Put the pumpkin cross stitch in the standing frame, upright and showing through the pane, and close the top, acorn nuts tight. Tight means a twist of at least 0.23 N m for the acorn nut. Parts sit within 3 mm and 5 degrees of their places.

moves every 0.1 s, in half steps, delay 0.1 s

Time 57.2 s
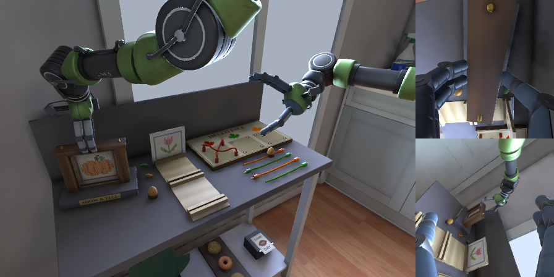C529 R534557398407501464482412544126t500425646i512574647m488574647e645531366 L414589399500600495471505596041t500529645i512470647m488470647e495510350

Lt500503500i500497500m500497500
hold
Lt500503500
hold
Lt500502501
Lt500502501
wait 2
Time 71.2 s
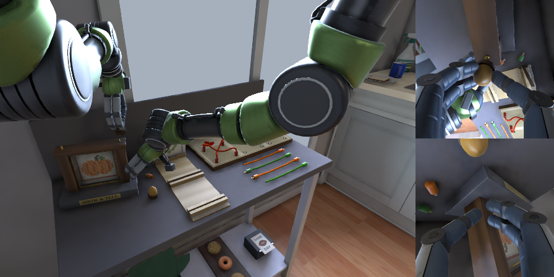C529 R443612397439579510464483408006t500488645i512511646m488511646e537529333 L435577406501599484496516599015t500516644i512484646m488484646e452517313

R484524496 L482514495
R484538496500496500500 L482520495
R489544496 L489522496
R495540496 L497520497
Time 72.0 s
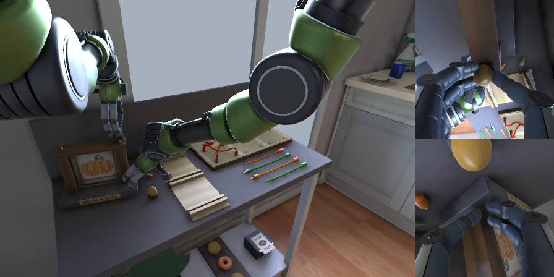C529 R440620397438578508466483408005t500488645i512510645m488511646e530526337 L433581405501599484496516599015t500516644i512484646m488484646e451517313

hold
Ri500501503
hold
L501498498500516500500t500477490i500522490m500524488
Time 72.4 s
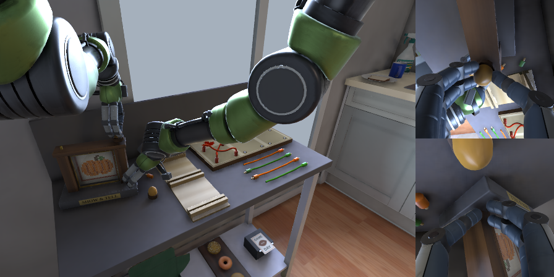C529 R440620397438578508466482408006t500488645i512511645m488511646e529526337 L432582406501599484496516599015t500516644i512484646m488484646e451517313

Ri500501503 L501500498500544500500t500482493i500518492m500519490
Ri500502504 L501500496500582500500t500486495i500515493m500517492
L504500495498616499500t500488496i500513494m500515493
L504500495498640499500t500489497i500511495m500513494
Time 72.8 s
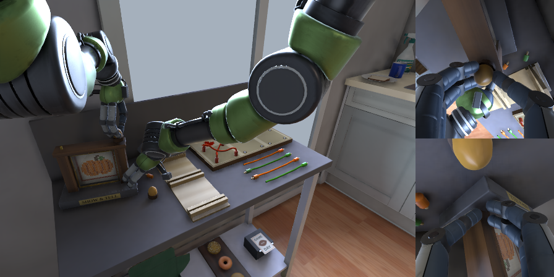C529 R440620397438578508466482408006t500488645i512510646m488511646e529526337 L433582405496599485523516596016t500517645i512484646m488485646e450517313

Ri500502504 L502502494498652499500t500489497i500510496m500511495
L502502494500656500500t500490497i500509496m500510495
L501502492499656497500i500508497
Ri500503503 L501502492499656497500m500509496
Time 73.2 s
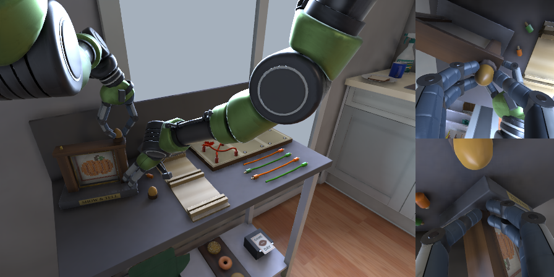C529 R440620397438578508466482408006t500488645i512510647m488511646e530527337 L433582405485599493587517546016t500518645i512484646m488485645e448513318

L498500493498656499500t500491498
L497500492498658499500
L495500492497658501500i500508497
L494500493496658500500
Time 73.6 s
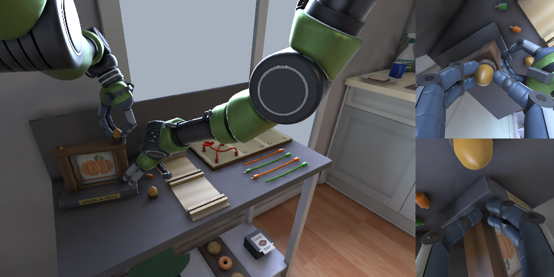C529 R440620397438578508466482408006t500488645i512510647m488511646e529527337 L433582405485599507590517460017t500518645i512484646m488484645e446507325

L494500493497656501500
Ri500504502 L493500495497656501500t500492498
L493500497497656501500
L492500499497656501500
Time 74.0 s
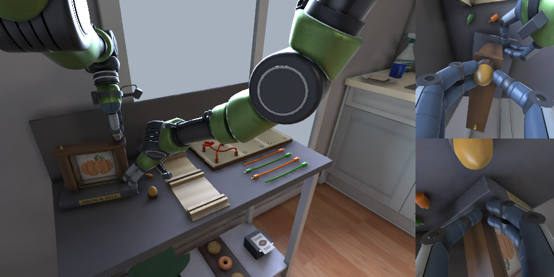C529 R440620397438578508466482408006t500488645i512511646m488511646e529527338 L433582404496599517525517405017t500518645i512484646m488484646e447502330

Ri500504503 L492500499499654502500
L493500502499654502500
L493500502499656502500
L494500504499656502500
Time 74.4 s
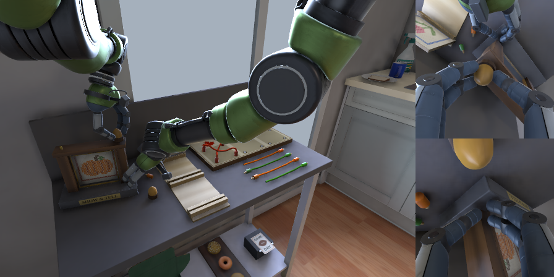C529 R440620397438578508466482408006t500488645i512511646m488511646e529526338 L432582404510599513442517420017t500518645i512484646m488484646e450504328

L496500505501656503500
Ri500505504 L499500504502656501500
L499500504502656501500
L500500504500654500500
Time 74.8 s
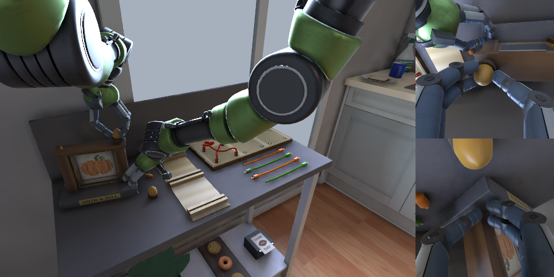C529 R440620397438578508466482408006t500488645i512510646m488511646e529527338 L432582405517599499402517508017t500518645i512484646m488484646e453512320

L501500503502654501500
L503500503502644501500
L503500503502626501500
Ri500506504 L502500501502592501500t500496499i500504498m500504498
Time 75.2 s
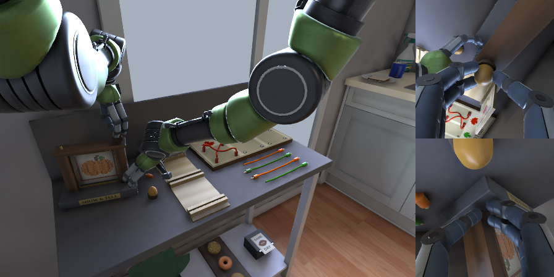C529 R440620397438578508466482408006t500488645i512511646m488511646e529527337 L432582405511599488433516573017t500518645i512484646m488484646e453516315

L500500500501552498500t500501500i500501500m500501500
Lt500502500i500499500m500499500
Lt500503500i500497500m500497500
Lt500504500i500496500m500496500
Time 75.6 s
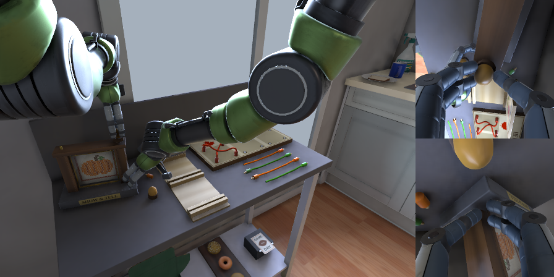C529 R440620397438578508466482408006t500488645i512511646m488511646e529527338 L432582405507599486459516590020t500520645i512482647m488483646e452517313

Lt500507500i500493500m500492500
Li500494500
Ri500506504
Li500498500
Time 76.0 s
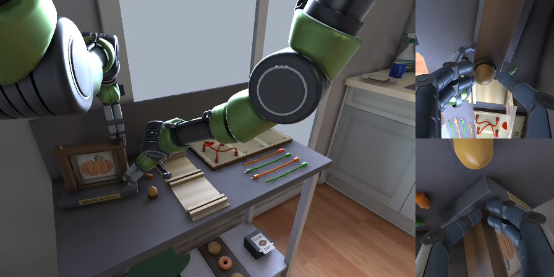C529 R440620397438578508466482408006t500488645i512511646m488511646e529527338 L432582405507599486459516590033t500526645i512476646m488475646e452517313

L500500500
Li500499500
L500502500
Ri500507504
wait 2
L497500501500470500500t500502500i500498500m500498500
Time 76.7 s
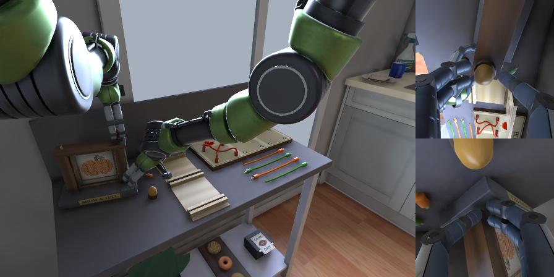C529 R440620397438578508466482408006t500488645i512511646m488511646e529527338 L432582405507599486459516590036t500527645i512474646m488474646e452517313

L496500500500438500500
L494500498500398500500t500501500i500499500
L494502498500372500500
L494502498499354502500
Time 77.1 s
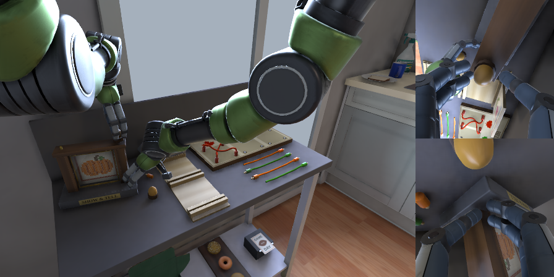C529 R440620397438578508466482408006t500488645i512511646m488511646e529527338 L432582405511599488435517574039t500529645i512473647m488473646e452516314

L494502498499346502500
L495500496499344502500
L496500494499344502500
L500500494499346502500
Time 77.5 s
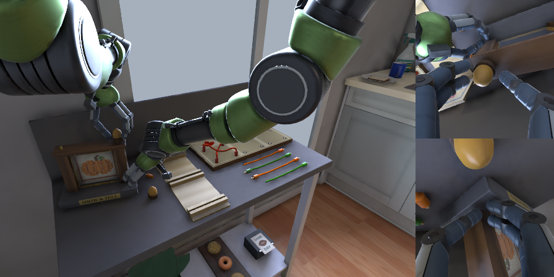C529 R440620397438578508466482408006t500488645i512511646m488511646e529527338 L432583405517599500401517500039t500529645i512473647m488472646e453512321

L500500494499346502500
L502498494497346501500
L501498496498344499500
L503498497498344499500
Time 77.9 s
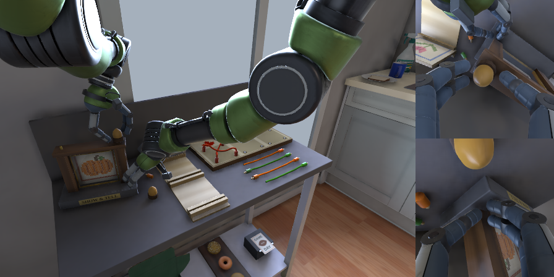C529 R440620397438578508466482408006t500488645i512511646m488511646e529527337 L432583404510599513438517423039t500529645i512473647m488472646e451505328

L503500497498344499500
Ri500507504 L503500499498346499500
L503500499498346499500
L502498501498346499500
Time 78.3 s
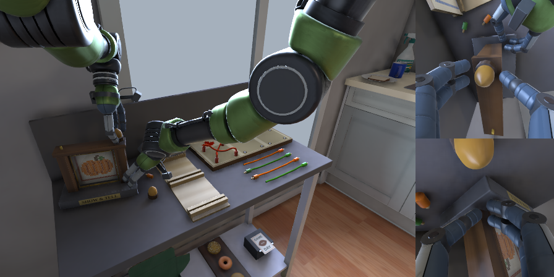C529 R440620397438578508466482408006t500488645i512511646m488511646e529527337 L433583404496599516521517404039t500529645i512473647m488472646e448501331

L504500501499344497500
L502500501501344498500
L501500503501344498500
L501500503501344498500
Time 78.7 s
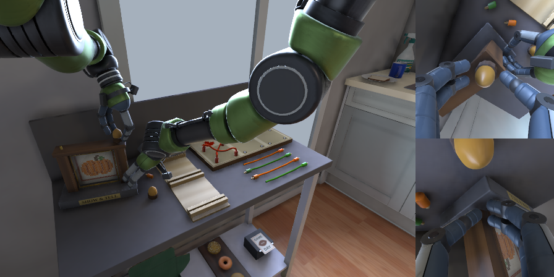C529 R440620397438578508466482408006t500488645i512511646m488511646e529527337 L433583405485599507588517456039t500529645i512473647m488472646e446504327

L500500504501344498500
L499500504501346498500
L499500504501346498500m500499500
L497500503503346499500t500497499i500503499m500502500
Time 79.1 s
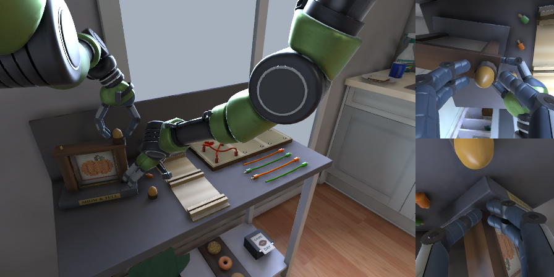C529 R440620397438578508466482408006t500488645i512511646m488511646e529527337 L433583405485599493589517542039t500529645i512473647m488472646e447511320

L497500503503348499500t500497500i500503500
L497500503503364499500t500498500i500501500m500501500
L497500503503390499500t500495499i500504499m500503499
L499500502502430501500t500494500i500506500m500506500
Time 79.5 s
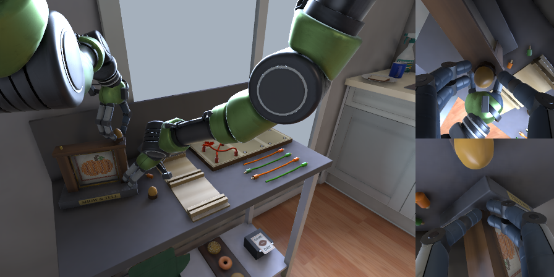C529 R440620397438578508466482408006t500488645i512511646m488511646e529527338 L432583406496599484526516595035t500526645i512475646m488474646e449516314

L499500502502464501500t500501500i500500501m500501500
Lt500498500i500502500m500502500
Lt500498501i500502501m500502501
Ri500508504 Li500505500m500503501
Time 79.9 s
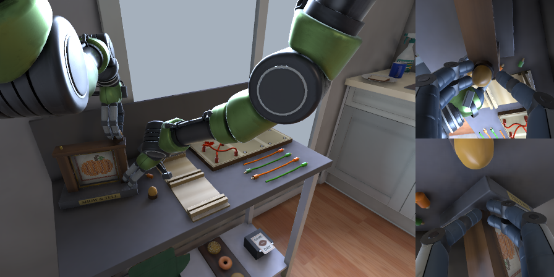C529 R440620397438578508466482408006t500488645i512511646m488511646e529527338 L432583406501599485496515599029t500523645i512477647m488477646e451517313

Lt500496500i500505500m500504500
Lt500496500i500505500m500505500
Lt500498499i500502499m500501499
Lt500496498i500504498m500504499
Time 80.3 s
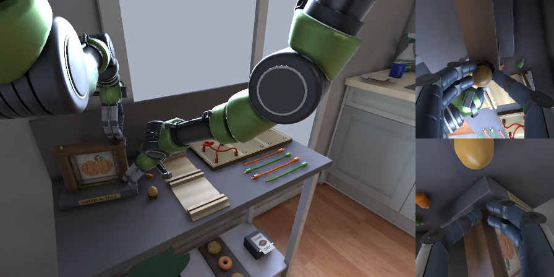C529 R440620397438578508466482408006t500488645i512511646m488511646e529527338 L432583406501599485495515599021t500519645i512481647m488480647e451517313

Lt500492497i500507497m500507498
Lt500491496i500508497m500508497
L500500500500504500500t500492497i500509497
Ri500508505 L500500500498530499500m500508498
L503498499498562499500
L503500497498600499500
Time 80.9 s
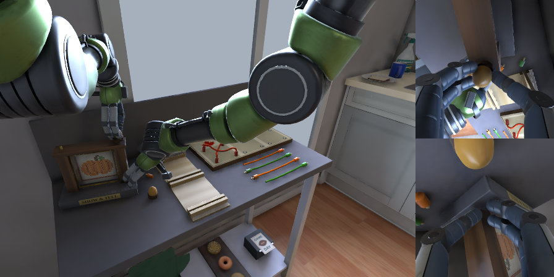C529 R440620397438578508466482408006t500488645i512511647m488511646e529527338 L432583406500599484504516599018t500516644i512482646m488481646e451517313

L503500497500628500500
L503500497500646500500
Ri500508504 L504500495501654498500
L502500494501656498500
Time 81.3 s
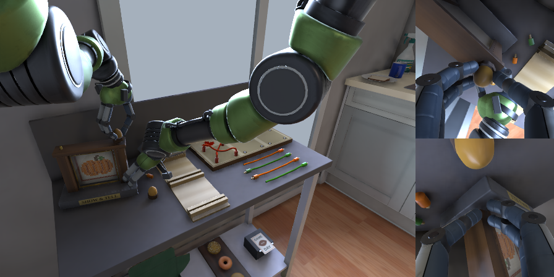C529 R440620398438578508466482408006t500488645i512511647m488511646e530527337 L433583406488599488568517572018t500517644i512483646m488482646e448514316

L500500494501656498500
L498500493501656498500
L498500493498654499500
L497500492498654499500
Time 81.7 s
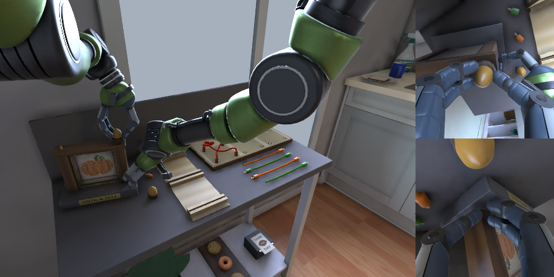C529 R440620398438578508466482408006t500488645i512511647m488511646e529527338 L433583405484599504597516481017t500517644i512483646m488482646e446507325

L494500493497654501500
Ri500508503 L491500495497656501500
L491500495497656501500
L491500496499656502500
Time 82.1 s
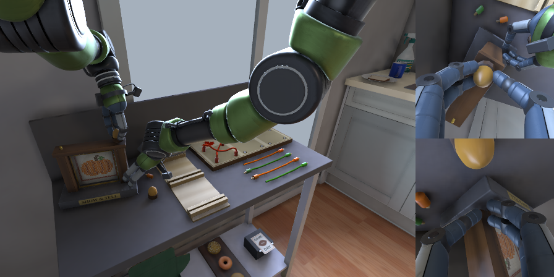C529 R440620398438578508466482408006t500488645i512511647m488511646e529527338 L433583404491599514556516418017t500518644i512484646m488482646e446502330

L490500498499656502500i500506498
Ri500507504 L489500500499656502500
L489500502501656503500
L490500503501656503500
